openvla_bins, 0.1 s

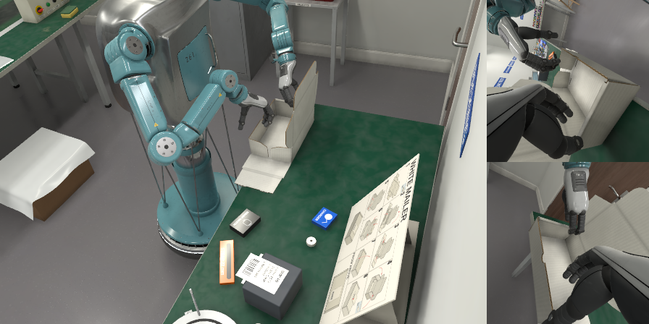R 44 -132 1536, 4 76 64, 96 -21 19, 70, tips 15 -8 124, 21 76 125, 4 78 126. L 197 -223 1623, 57 72 39, 41 -66 63, 36, tips 14 -23 124, 20 -75 125, 3 -74 125. Base. Camera 1880, -10 -71 -69

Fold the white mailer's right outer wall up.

126 131 123 125 138 119 174 128 132 129 128 127 128 128 126 128 122 135 121 134 117 136 99 129 127 129 128 129 128 128 129 128 128 128 128
